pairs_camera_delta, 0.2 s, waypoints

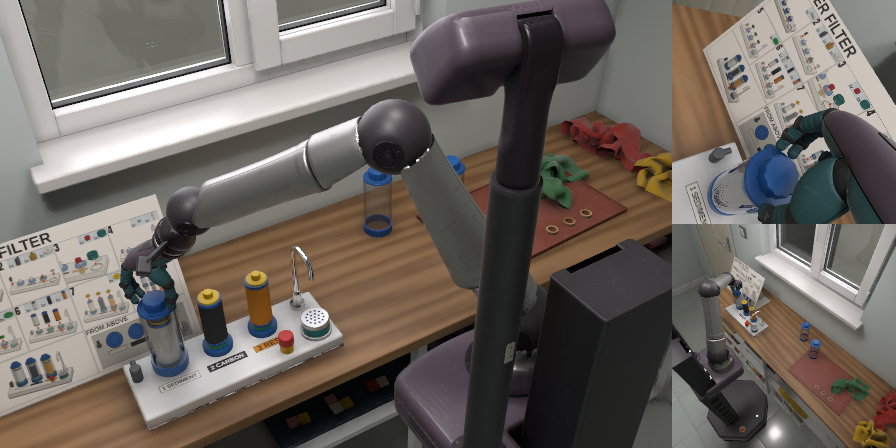R -319 131 1266, 6 79 61, -92 -19 35, 56, tips 15 11 124, 24 82 126, 6 82 126, -10 41 66, -21 39 59. Base. Camera 1868, -4 -79 -61

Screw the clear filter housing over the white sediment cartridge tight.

position x=-1 y=-2 z=-1 rotation rx=-1.6 ry=-21.8 rz=-15.8 grip=-1 thumb thumb_x=+0 thumb_y=+0 thumb_z=+0 index index_x=+0 index_y=+1 index_z=+0 middle middle_x=+0 middle_y=+0 middle_z=+0 ring ring_x=+0 ring_y=+0 ring_z=+0 little little_x=+0 little_y=+0 little_z=+0 | base forward=+0 left=+0 turn_left=+0.0
